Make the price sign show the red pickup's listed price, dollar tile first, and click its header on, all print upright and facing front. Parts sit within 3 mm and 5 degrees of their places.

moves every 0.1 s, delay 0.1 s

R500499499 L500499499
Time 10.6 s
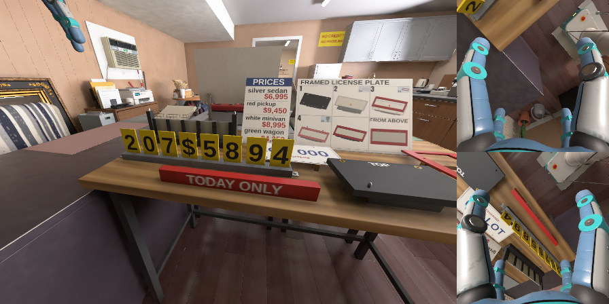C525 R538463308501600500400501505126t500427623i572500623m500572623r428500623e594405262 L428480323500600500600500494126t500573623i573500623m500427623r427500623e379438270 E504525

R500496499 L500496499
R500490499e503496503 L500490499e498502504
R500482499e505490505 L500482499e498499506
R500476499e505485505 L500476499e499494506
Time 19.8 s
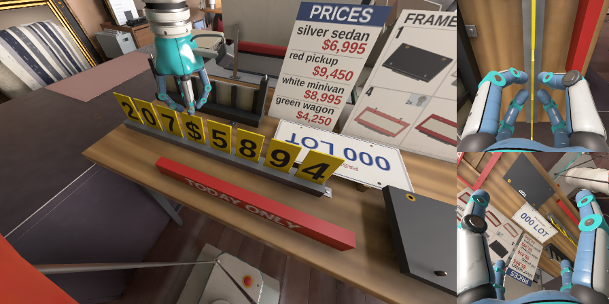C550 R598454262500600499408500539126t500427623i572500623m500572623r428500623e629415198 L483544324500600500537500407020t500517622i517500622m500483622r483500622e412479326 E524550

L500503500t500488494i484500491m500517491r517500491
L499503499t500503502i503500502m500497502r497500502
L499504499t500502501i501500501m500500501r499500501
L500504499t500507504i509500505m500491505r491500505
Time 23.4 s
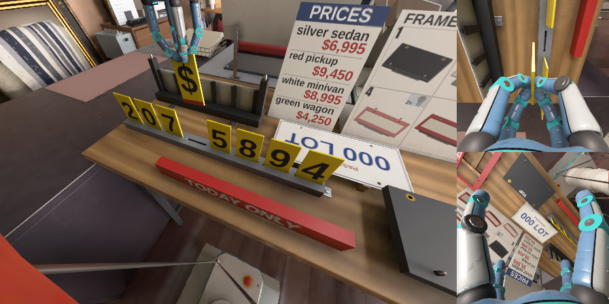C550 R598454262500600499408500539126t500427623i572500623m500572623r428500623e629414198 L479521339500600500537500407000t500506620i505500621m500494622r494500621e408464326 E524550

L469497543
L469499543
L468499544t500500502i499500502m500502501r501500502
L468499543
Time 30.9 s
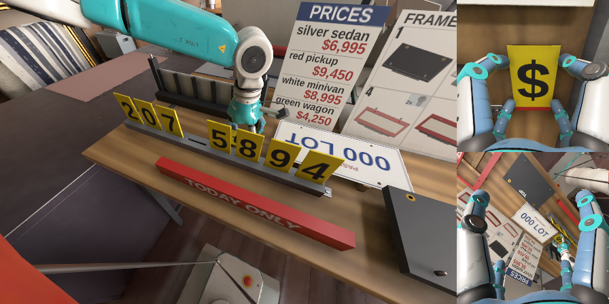C550 R598454262500600499408500539126t500427623i572500623m500572623r428500623e629414198 L515574331500600500537500407080t500549623i545500623m500455623r455500623e447497323 E524550

L493499502t500495500r506500500
L486500506t500497500i496500500
L481500508t500499500i499500500m500504500r504500500
L481500508t500501500i501500500m500503500r503500500
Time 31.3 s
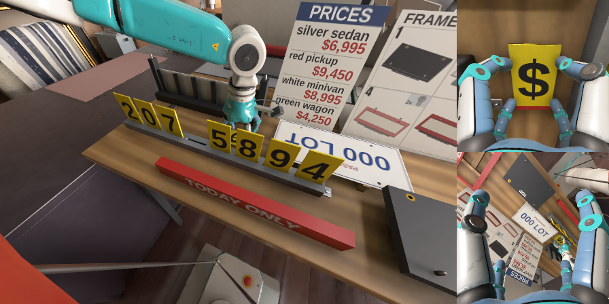C550 R598454262500600499408500539126t500427623i572500623m500572623r428500623e629414198 L510574334500600500537500407075t500545623i542500623m500456623r455500623e442496324 E524550

L481500507m500502500
L481500508t500502500i501500500r502500500
L480500508i502500500m500501500
L481500508
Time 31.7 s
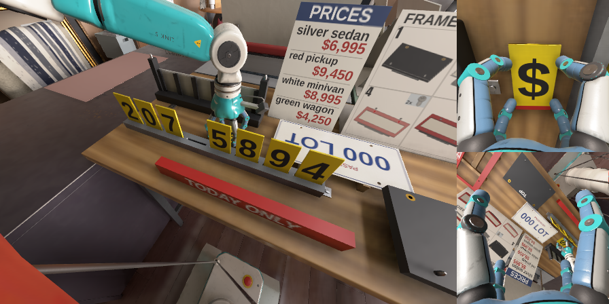C550 R598454262500600499408500539126t500427623i572500623m500572623r428500623e629414198 L502574337500600500537500407077t500546623i543500623m500456623r455500623e435494325 E524550

L481500508
L481500509r501500500
L481500509
L482500509
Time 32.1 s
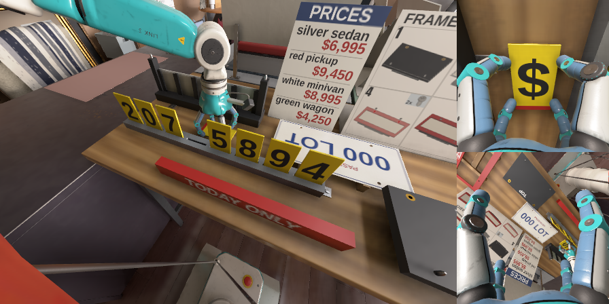C550 R598454262500600499408500539126t500427623i572500623m500572623r428500623e629414198 L494574341500600500537500407077t500547623i544500623m500456623r455500623e429493325 E524550

L483500509
L484500509t500501500i501500500m500501500
L490500506t500502500i502500500m500499500r499500500
Lt500503500i505500500m500495500r496500500
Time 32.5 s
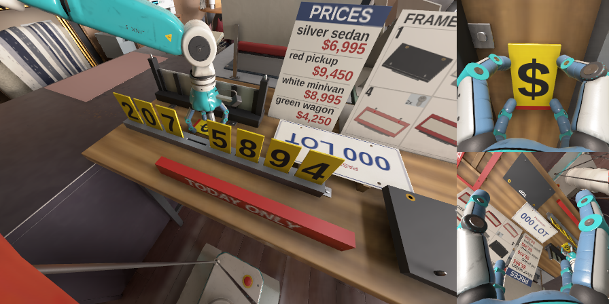C550 R598454262500600499408500539126t500427623i572500623m500572623r428500623e629414198 L488574344500600500537500407078t500547623i545500623m500456623r455500623e425492325 E524550

Lt500503500i506500500m500493500r494500500
Lm500493500r494500500
Lr495500500
Lt500501500m500498500r498500500
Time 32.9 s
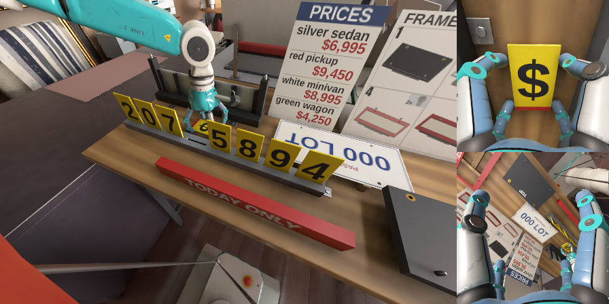C550 R598454262500600499408500539126t500427623i572500623m500572623r428500623e629414198 L488574344500600500537500407088t500551623i550500623m500449623r449500623e425492325 E524550

hold
L500497500
L499490500
L499481500
L500476499
L500475499
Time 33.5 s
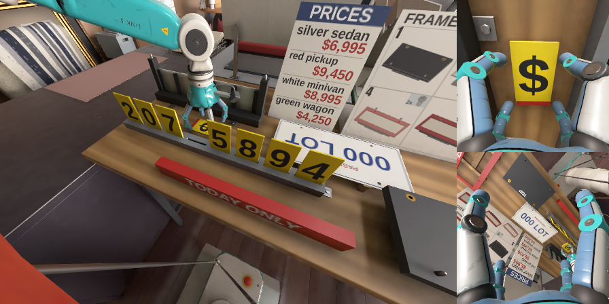C550 R598454262500600499408500539126t500427623i572500623m500572623r428500623e629414198 L488569344500600500537500407089t500551623i551500623m500449623r449500623e423488326 E524550

L500478500
L499482499500498500500
L500488500500487500500
L500495500500474500500
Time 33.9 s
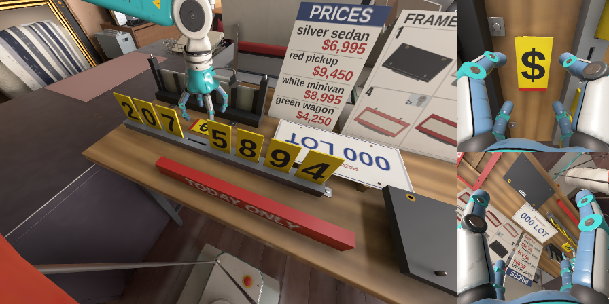C550 R598454262500600499408500539126t500427623i572500623m500572623r428500623e629414198 L488561344500600500541500409089t500551623i551500623m500449623r449500623e421485327 E524550

L500499499500461500500
L500499499500451500500
L500499499500448500500
L499499499501447500500
